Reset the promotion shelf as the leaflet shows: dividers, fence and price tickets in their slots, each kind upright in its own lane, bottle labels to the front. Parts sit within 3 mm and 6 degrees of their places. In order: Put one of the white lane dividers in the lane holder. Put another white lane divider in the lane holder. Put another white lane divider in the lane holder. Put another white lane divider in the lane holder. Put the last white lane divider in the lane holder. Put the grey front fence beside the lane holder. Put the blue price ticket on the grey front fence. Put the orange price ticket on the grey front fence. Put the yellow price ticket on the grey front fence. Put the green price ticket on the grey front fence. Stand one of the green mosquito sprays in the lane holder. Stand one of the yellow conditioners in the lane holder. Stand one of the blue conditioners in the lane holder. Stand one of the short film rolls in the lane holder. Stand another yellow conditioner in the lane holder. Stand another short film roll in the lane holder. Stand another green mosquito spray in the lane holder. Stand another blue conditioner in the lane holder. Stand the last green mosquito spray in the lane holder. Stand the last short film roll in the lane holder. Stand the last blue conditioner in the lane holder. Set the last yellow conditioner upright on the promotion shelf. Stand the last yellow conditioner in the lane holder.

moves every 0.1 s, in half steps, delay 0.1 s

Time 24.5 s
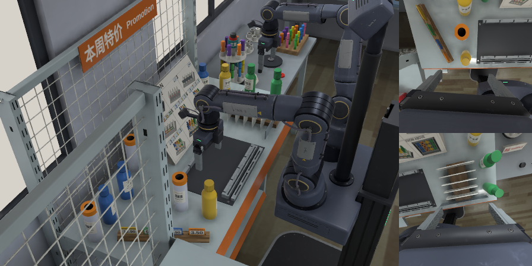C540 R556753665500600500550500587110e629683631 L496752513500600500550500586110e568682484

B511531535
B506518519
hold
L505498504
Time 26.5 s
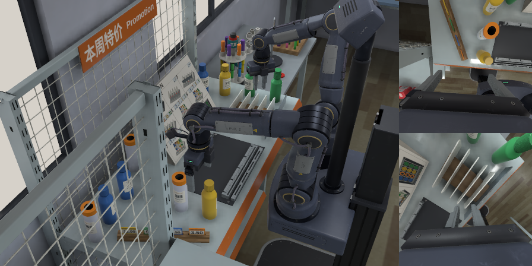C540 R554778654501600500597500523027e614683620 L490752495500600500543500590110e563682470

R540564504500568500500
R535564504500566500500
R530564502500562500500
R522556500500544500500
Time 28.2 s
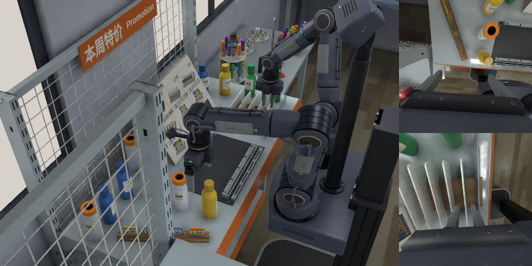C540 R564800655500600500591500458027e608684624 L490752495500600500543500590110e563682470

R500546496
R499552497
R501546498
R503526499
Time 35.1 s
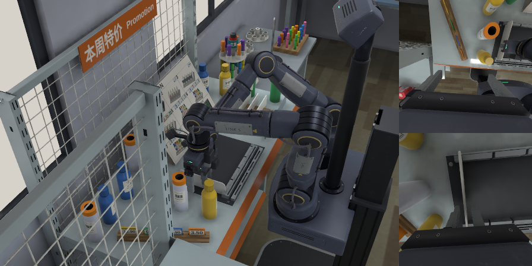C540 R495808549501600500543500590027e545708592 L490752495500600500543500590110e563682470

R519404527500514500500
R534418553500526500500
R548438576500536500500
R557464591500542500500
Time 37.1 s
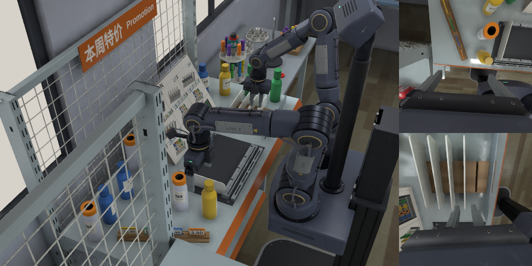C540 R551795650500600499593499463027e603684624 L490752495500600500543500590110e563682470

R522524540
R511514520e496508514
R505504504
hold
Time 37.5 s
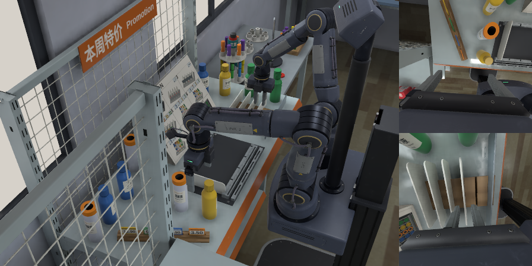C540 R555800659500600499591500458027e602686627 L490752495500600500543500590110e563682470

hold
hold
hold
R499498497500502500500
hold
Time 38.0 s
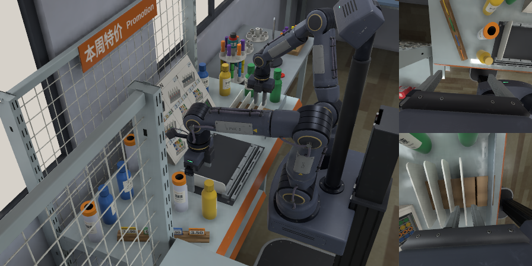C540 R555800658500600500591500458027e602686628 L490752495500600500543500590110e563682470

hold
hold
R501524498
R501548498
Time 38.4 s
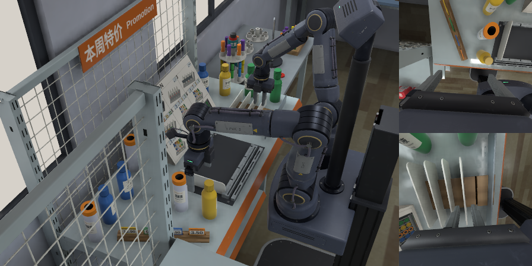C540 R555800658500600500590500457027e602686628 L490752495500600500543500590110e563682470

R503554499
R503546499502498501500
R503526499
hold
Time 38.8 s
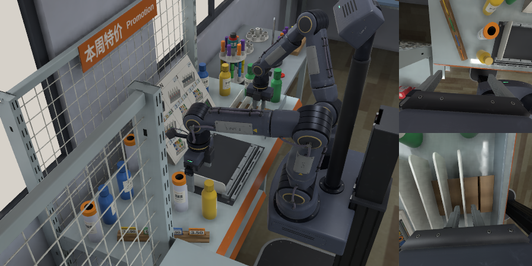C540 R555811658500600500591500458027e595690632 L490752495500600500543500590110e563682470

hold
R500498500500500500474
hold
hold
hold
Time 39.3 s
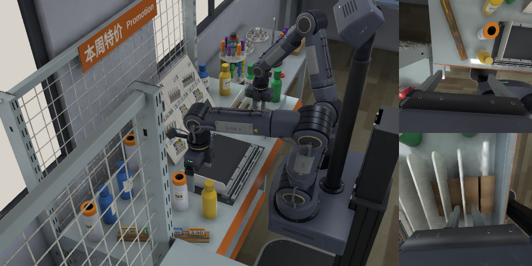C540 R554812658500600500591500458027e594690632 L490752495500600500543500590110e563682470

hold
R503500499
hold
hold
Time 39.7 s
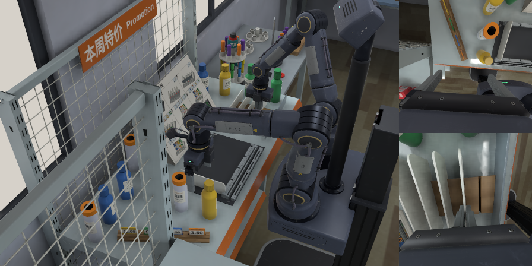C540 R554812658500600500591500458004e594690632 L490752495500600500543500590110e563682470

R503470499
R502438496500498500500
R499410482500488500500
R494398463500476500500
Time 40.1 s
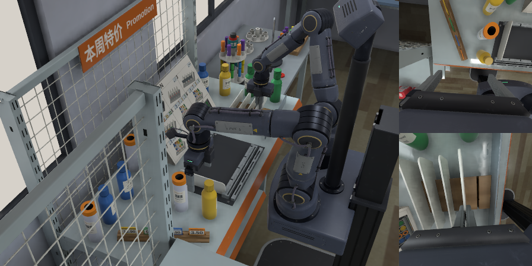C540 R555803658500600500592500460004e598688629 L490752495500600500543500590110e563682470

R486408434500464500500
R482434408500454500500
R475462388498450499500
R475484379498450499500
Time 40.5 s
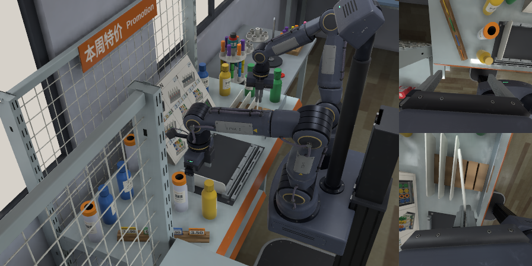C540 R551785641500600501599501488004e612683620 L490752495500600500543500590110e563682470

R471500377500450500500
R463506376500448500500
R455510379498448499500
R447512383498448499500
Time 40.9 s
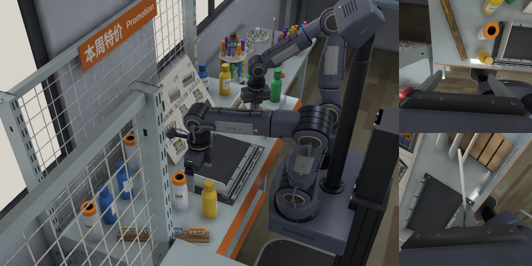C540 R543785615500600501596499527004e609682619 L490752495500600500543500590110e563682470

R437514391497450501500
R430516393497448501500
R421518398499448502500
R414520404499448502500e390530478
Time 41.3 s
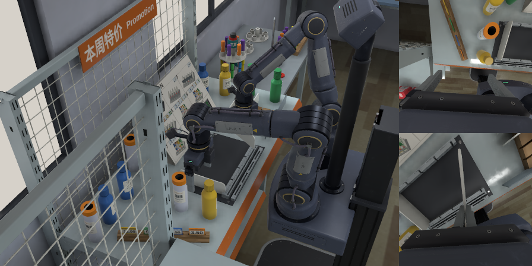C540 R529789591501600500579499562004e590684616 L490752495500600500543500590110e563682470

R416524411499450502500
R416530415497452501500
R427542426499462502500
R438552440499472502500
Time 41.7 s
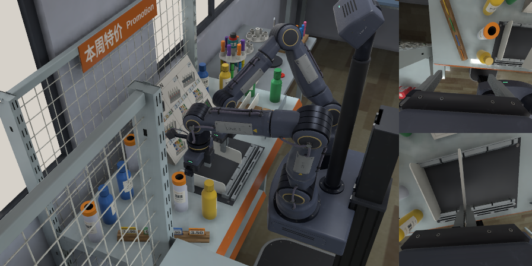C540 R510795571501600500551500586004e567692610 L490752495500600500543500590110e563682470

R463552465499486502500
R486544488499496502500
R498526499
R503508503
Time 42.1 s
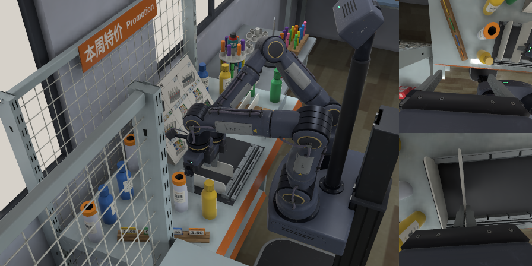C540 R503805564501600500542500591004e554700603 L490752495500600500543500590110e563682470

R503500503
hold
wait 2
R504498502
R503498503
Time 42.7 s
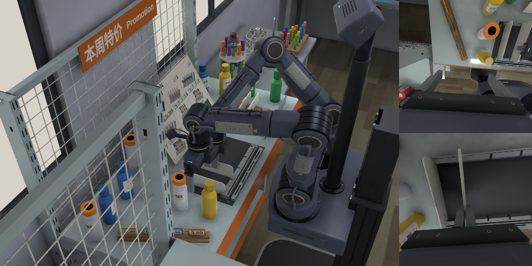C540 R503806565500600500543500590004e553701603 L490752495500600500543500591110e563682470

R503498503
hold
hold
R501504498
R501510498
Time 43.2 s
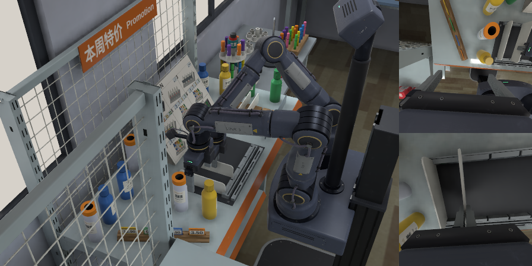C540 R503806565500600500543500590004e553700603 L490752495500600500543500590110e563682470

R501512498
R502510501
R502510501
R502512501
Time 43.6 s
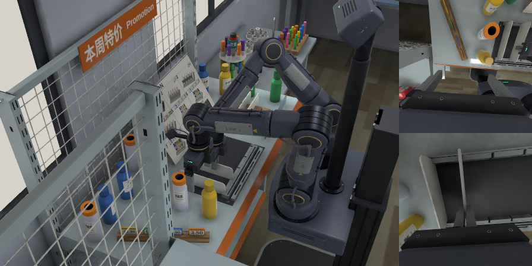C540 R503808565500600500543500590004e552702603 L490752495500600500543500590110e563682470

hold
hold
hold
R504508502
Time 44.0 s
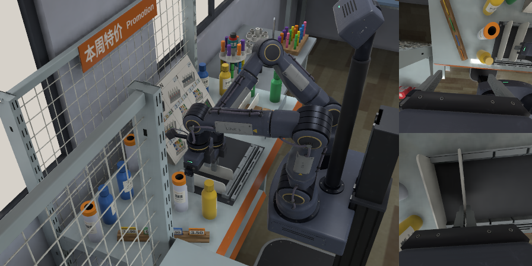C540 R503810565500600500543500590004e551702602 L490752495500600500543500590110e563682470

R504518502500500500523
R502514501
hold
hold
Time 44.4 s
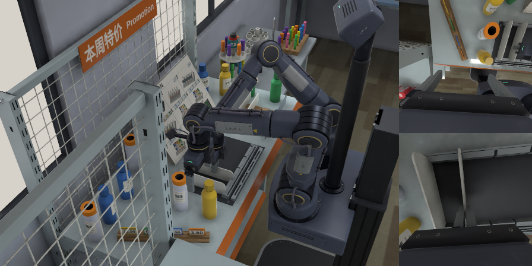C540 R503813565500600500543500590004e550703602 L490752495500600500543500590110e563682470

hold
hold
hold
hold
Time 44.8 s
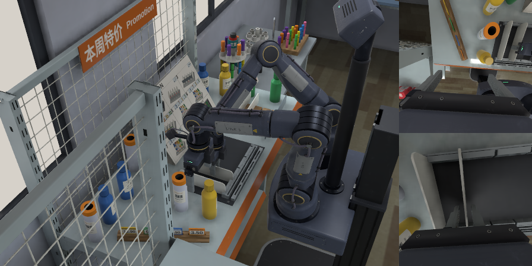C540 R503813565500600500543500590027e550704602 L490752495500600500543500590110e563682470

R502468501
R504440506
R512434522500506500500
R522438546500516500500
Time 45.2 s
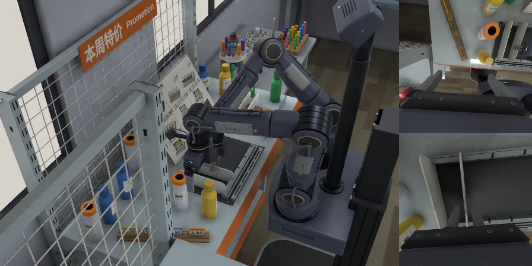C540 R503808565500600500543500590027e553701603 L490752495500600500543500590110e563682470

R535446577500532500500e564464548
R547460600500548500500
R552470615500556500500
R553478617500558500500
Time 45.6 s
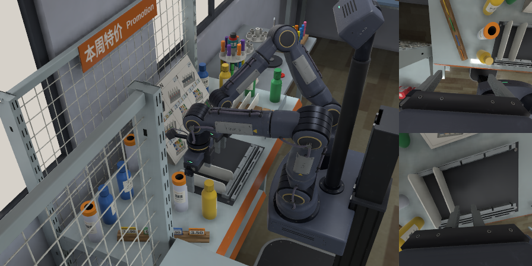C540 R509796577500600500558500581027e567693612 L490752495500600500543500591110e563682470

R555484618501558498500
R554488620501558498500
R553494617500558500500
R553498617500558500500
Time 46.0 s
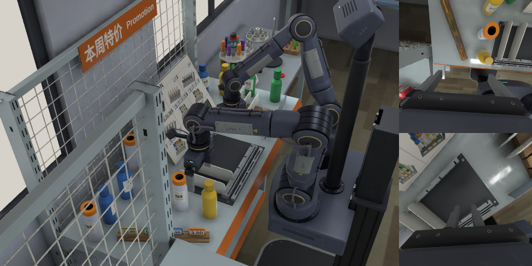C540 R521791606500600500590500544027e584687619 L490752495500600500543500590110e563682470

R553500617501558498500
R553504617501558498500
R552508619502558501500
R553512617502556501500
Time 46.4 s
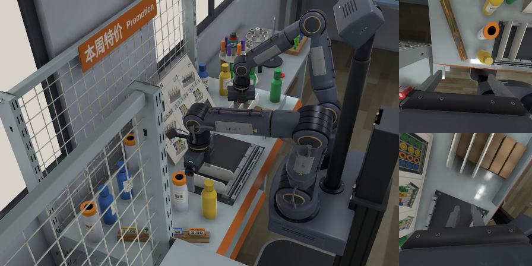C540 R533792632500600499600500500027e594686623 L490752495500600500543500590110e563682470

R550518610500550500500
R547524602501544498500
R535528573503528499500
R520526541502510501500
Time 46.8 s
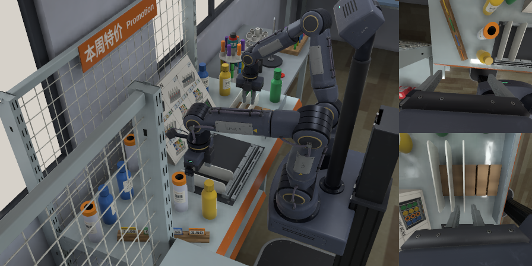C540 R544796657500600499592499462027e596688628 L490752495500600500543500590110e563682470

R511516520
hold
hold
hold
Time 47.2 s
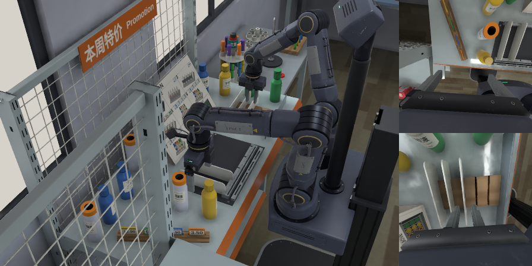C540 R546800663500600500591500458027e595689630 L490752495500600500543500590110e563682470

R501500498
R501504498
R499524497
R497544497e476516520
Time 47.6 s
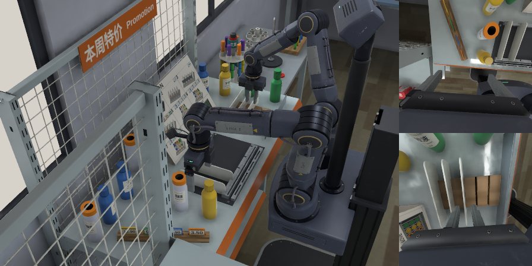C540 R546800663500600500591500458027e595689630 L490752495500600500543500590110e563682470

R498552499e473520523
R500546500e475520518
R501528498e485512511
hold
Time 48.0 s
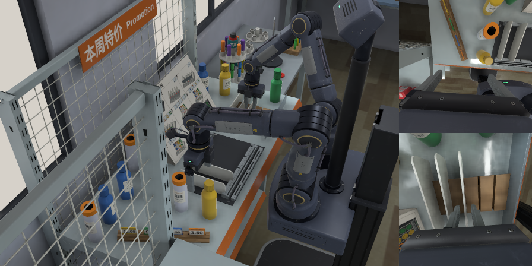C540 R545811662500600500591499458027e589693635 L490752495500600500543500590110e563682470

hold
R503498499500500500474
hold
hold
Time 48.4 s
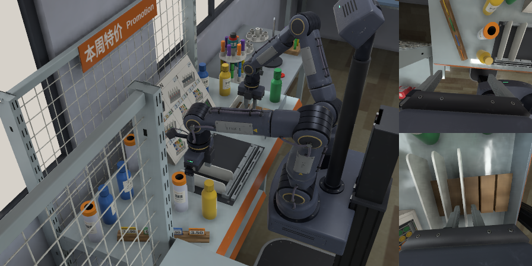C540 R545812662500600500591500458025e589694635 L490752495500600500543500590110e563682470

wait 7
R501498498
hold
hold
hold
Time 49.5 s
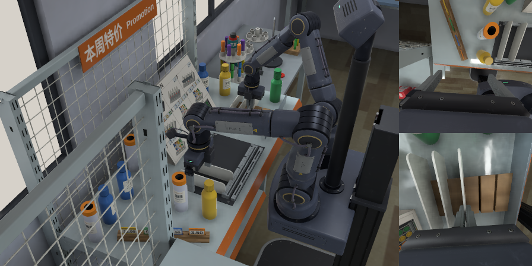C540 R545812662500600500591500458004e589694635 L490752495500600500543500590110e563682470

R501470498
R502440496502498501500
R501412487502486501500
R498398473500474500500
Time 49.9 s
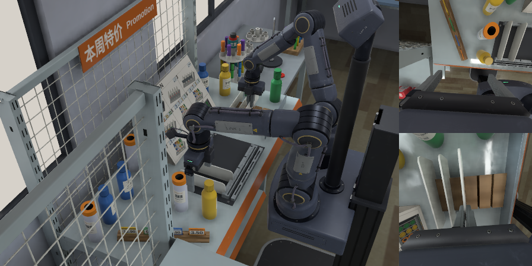C540 R545803662500600500591500460004e592691632 L490752495500600500543500590110e563682470

R493404449498462499500
R491422429498454499500
R488450410500450500500
R486472399500450500500
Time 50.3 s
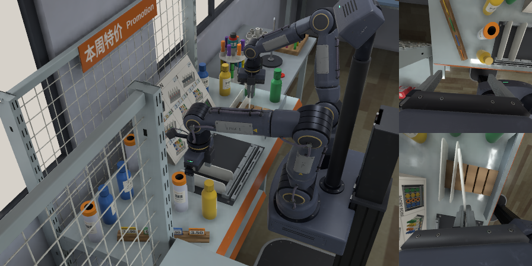C540 R543784649500600500599500489004e604685624 L490752495500600500543500590110e563682470

R482486393500450500500
R479496394498450499500
R472504395498450499500
R466508395500450500500
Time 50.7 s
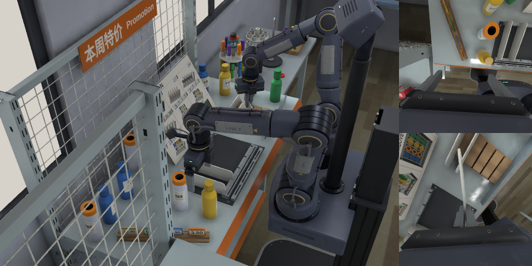C540 R539782626500600500596500527004e606683621 L490752495500600500543500590110e563682470

R459510401500452500500
R451514404498450499500
R445518408497450501500
R442524411499450502500
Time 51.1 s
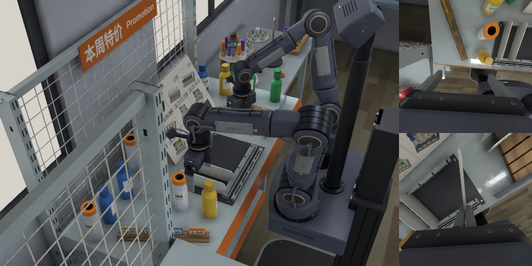C540 R528785604501600500579499561004e595684619 L490752495500600500543500590110e563682470

R443530418499452502500
R444540422499452502500
R450556432499460502500e411538485
R461568447500472500500
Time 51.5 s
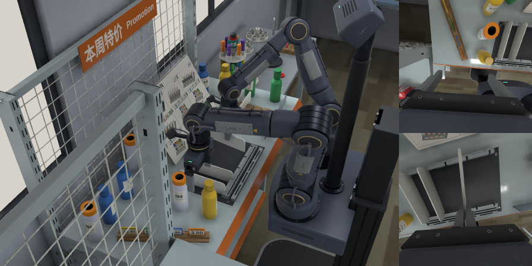C540 R515793587500600500552500586004e576689616 L490752495500600500543500590110e563682470

R479562472500484500500
R495548491499494502500
R502526501
R503508503
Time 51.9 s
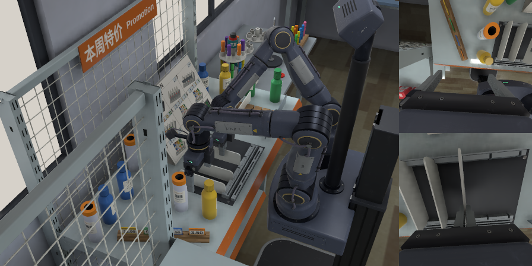C540 R511806581501600500542500591004e562696613 L490752495500600500543500590110e563682470

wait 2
R502498501
hold
R500502500
R500506500
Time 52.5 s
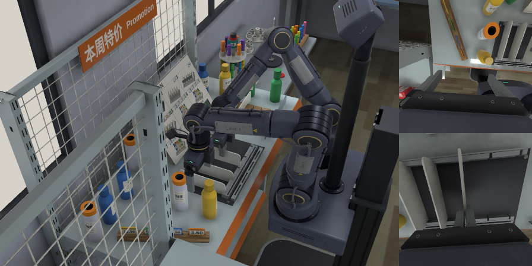C540 R511806581500600500543500590004e562696613 L490752495500600500543500590110e563682470

R500510500
R500510500
R500510500
R502510501
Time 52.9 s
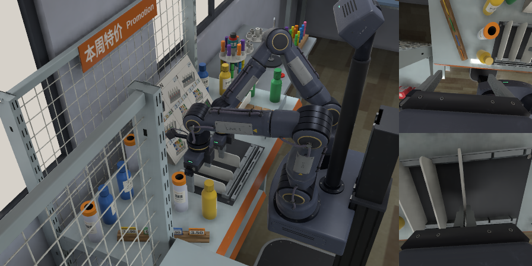C540 R511808581500600500543500590004e560697612 L490752495500600500543500590110e563682470

R504508502
R504504502
hold
hold
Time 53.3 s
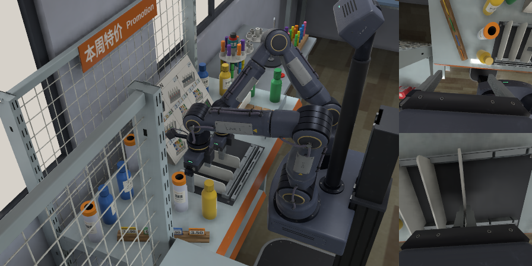C540 R511810581500600500543500590004e559698612 L490752495500600500543500590110e563682470

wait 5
R502508501
R502518501500500500523
R504514502
hold
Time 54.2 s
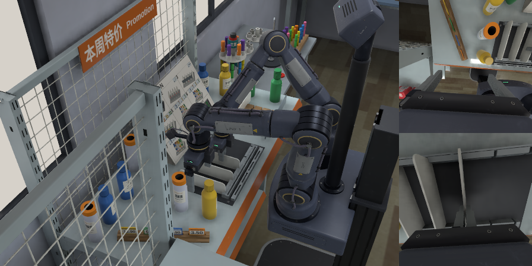C540 R511812581501600500543500590004e558699612 L490752495500600500543500590110e563682470

hold
hold
hold
hold
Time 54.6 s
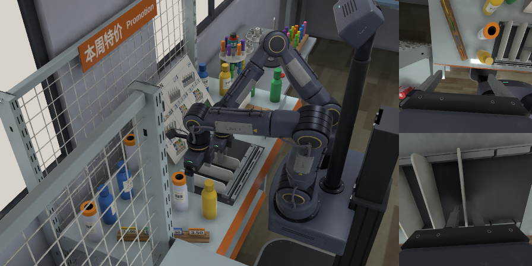C540 R511813581501600500543500590027e558699612 L490752495500600500543500590110e563682470

hold
R502470501
R503442503500502500500
R507434520500508500500
R515438543500518500500
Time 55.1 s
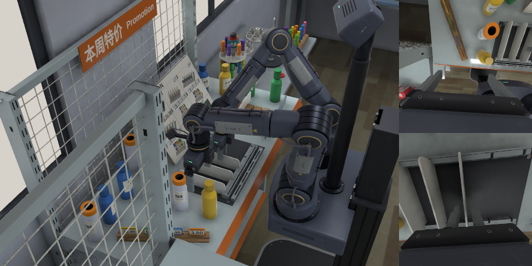C540 R511807581500600500543500590027e561697613 L490752495500600500543500590110e563682470

R526452574500538500500
R532464600500554500500
R538476618500564500500
R540486618500566500500
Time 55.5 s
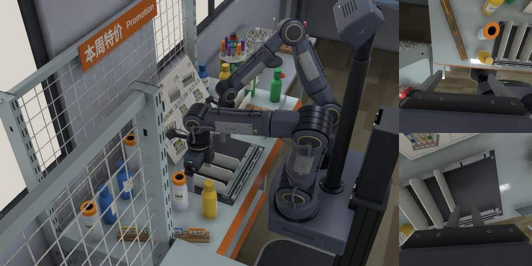C540 R515796597500600500566500575027e575690618 L490752495500600500543500590110e563682470

R540492618500566500500
R538494618500566500500
R537496619501568498500e536500524
R537498619501566498500
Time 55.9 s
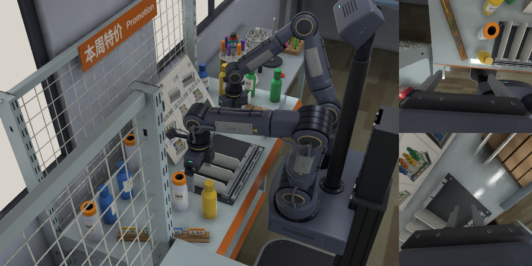C540 R524794623500600499594500533027e586688623 L490752495500600500543500590110e563682470

R539502620502566501500
R539506620502566501500
R537512613500560500500
R531518602500550500500
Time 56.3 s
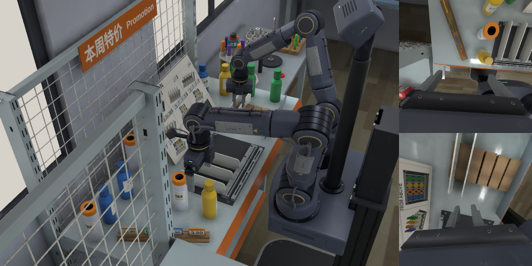C540 R532794649500600499599500483027e591689628 L490752495500600500543500590110e563682470

R523524575503532499500
R516526544503514499500
R508516518502504501500
hold
